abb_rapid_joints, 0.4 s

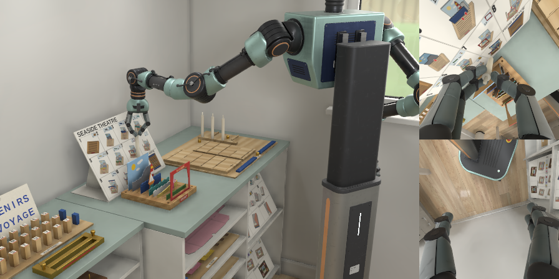R joints -58 6 126 4 -67 -16, 95 -253 70, 0 0 -100, 94 34 0, 126, tips 0 -75 146, 12 74 147, -12 74 147. L joints 38 36 52 26 -91 53, 554 564 223, 5 4 -100, -27 -96 -5, 3, tips 0 10 145, 12 -12 147, -12 -8 146. Torso joints 917. Base. Camera -1374 1270 882, 83 -45 -32, -48 -88 0
T_ROB_R: MoveAbsJ [-58.2,6.4,125.6,3.7,-67.2,-16.0], vmax, fine, tool0;
T_ROB_R: g_MoveTo 126.1;
T_ROB_R: Set_thumb [0.0,-74.9,145.6];
T_ROB_R: Set_index [11.5,73.7,146.7];
T_ROB_R: Set_middle [-11.5,73.7,146.7];
T_ROB_L: MoveAbsJ [37.5,35.7,51.9,26.4,-91.4,52.8], vmax, fine, tool0;
T_ROB_L: g_MoveTo 2.8;
T_ROB_L: Set_thumb [0.0,10.0,144.9];
T_ROB_L: Set_index [11.5,-11.9,146.6];
T_ROB_L: Set_middle [-11.5,-7.8,146.2];
Set_torso [917.4];
Set_base [0.0,0.0,0.0];

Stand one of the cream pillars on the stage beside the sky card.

T_ROB_R: MoveAbsJ [-58.1,6.6,125.5,3.9,-67.2,-15.8], vmax, fine, tool0;
T_ROB_R: Set_index [11.5,73.6,146.8];
T_ROB_R: Set_middle [-11.5,73.6,146.8];
T_ROB_L: MoveAbsJ [37.8,35.5,51.8,25.9,-91.6,52.8], vmax, fine, tool0;
T_ROB_L: g_MoveTo 0.0;
T_ROB_L: Set_thumb [0.0,2.0,140.9];
T_ROB_L: Set_index [11.5,-1.9,142.6];
T_ROB_L: Set_middle [-11.5,-3.8,144.2];
Set_base [-5.9,7.8,3.7];
